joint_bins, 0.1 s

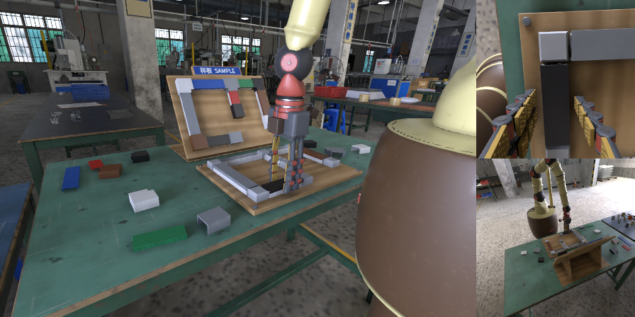R joints -17 4 51 113 0 12 -58, 370 104 43, 0 0 -100, 97 -26 0, 52. Torso joints 287. Base. Camera 98 597 307, 61 -71 -36, -75 -66 2

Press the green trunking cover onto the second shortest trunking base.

128 128 128 128 128 128 128 101 128 128 128 128
